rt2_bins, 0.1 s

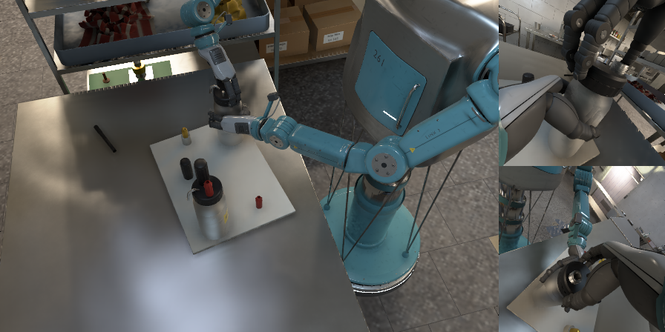R 434 -265 1033, 0 0 -100, -1 100 0, 74, tips 15 2 124, 25 91 125, 6 90 125. L 431 -276 942, -17 -88 -43, -98 19 1, 72, tips 16 -7 125, 22 -99 126, 5 -90 126. Base. Camera 758 554 1888, -25 -53 -81, -89 46 -3

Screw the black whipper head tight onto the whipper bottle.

0 128 128 133 128 128 128 45 128 129 128 128 128 128 128 128 128 128 128 128 128 128 128 102 128 128 128 128 128 128 128 128 128 128 128 128
